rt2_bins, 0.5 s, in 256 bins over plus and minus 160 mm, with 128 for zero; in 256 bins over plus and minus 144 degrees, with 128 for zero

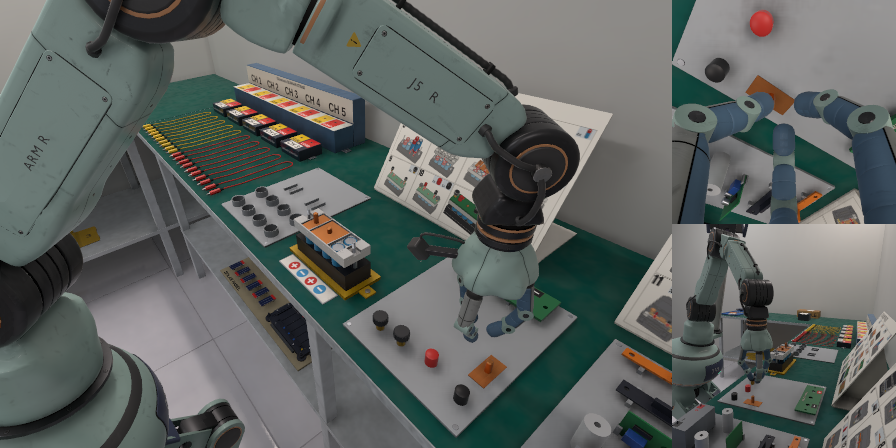R 421 -324 77, 0 1 -100, 100 10 0, 19, tips 0 -18 147, 15 9 147, -16 9 147. Base. Camera 73 -491 490, 48 67 -57, 79 -62 -5

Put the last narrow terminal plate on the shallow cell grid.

0 129 111 109 128 128 129 220 128 128 128 128 128 128 128 128 128 128 128 128
